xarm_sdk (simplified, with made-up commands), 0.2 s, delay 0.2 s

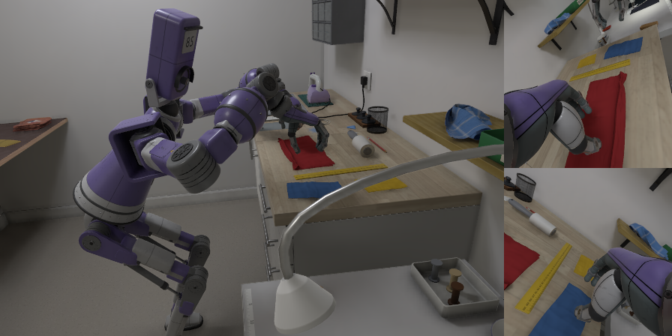R 557 -247 1004, 11 0 -99, 99 2 11, 46, tips 15 16 124, 21 77 125, 4 78 125, -12 78 122. L 554 92 963, 4 -2 -100, -63 78 -4, 47, tips 15 -16 124, 21 -78 126, 4 -77 125, -12 -77 121. Base. Camera 367 -1184 1368, 2 91 -40, 100 -6 -8
right.set_servo_cartesian([556.8, -246.9, 1003.5, 173.8, -0.1, 91.2])
right.set_gripper_position(411)
right.move_thumb(15.2, 16.0, 124.4)
right.move_index(21.3, 77.2, 125.3)
right.move_middle(3.8, 77.6, 125.5)
right.move_ring(-12.2, 77.9, 121.7)
left.set_servo_cartesian([554.1, 92.1, 963.4, -177.4, 1.2, -141.0])
left.set_gripper_position(414)
left.move_thumb(15.1, -15.9, 124.2)
left.move_index(21.2, -77.8, 125.5)
left.move_middle(3.6, -77.5, 125.2)
left.move_ring(-12.3, -77.4, 121.4)
base.move(0.0, 0.0, 0.0)

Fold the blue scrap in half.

right.set_servo_cartesian([556.7, -246.6, 1003.2, 173.8, -0.1, 91.2])
right.set_gripper_position(414)
right.move_thumb(15.3, 16.1, 124.4)
right.move_index(21.3, 77.0, 125.2)
right.move_middle(3.7, 78.3, 125.3)
right.move_ring(-12.1, 78.4, 121.6)
left.set_servo_cartesian([571.3, 69.9, 962.5, -178.7, 0.8, -158.0])
left.move_thumb(15.3, -15.9, 124.2)
left.move_index(21.1, -77.3, 124.8)
left.move_middle(3.7, -78.1, 125.0)
left.move_ring(-12.2, -77.5, 121.3)
base.move(0.0, -0.2, 0.0)
